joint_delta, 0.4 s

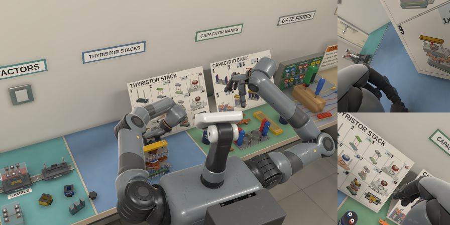R joints 11 84 29 129 86 -96 39, 460 -353 320, 0 0 -100, 100 0 0, 96, tips 17 -13 122, 29 106 124, 6 107 125, -18 107 121. L joints 100 11 -105 51 -89 105 -64, 546 0 34, -25 17 -95, -38 -92 -6, 12, tips 15 -26 123, 25 -66 124, 6 -44 69, -13 -40 61. Torso joints 621. Base. Camera -465 414 1126, 70 -35 -62, -39 -92 7

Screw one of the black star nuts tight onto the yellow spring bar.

R499499502500500499500500 L609556480581565511464488t505481495i498518494m500500496r500499496 B500500500
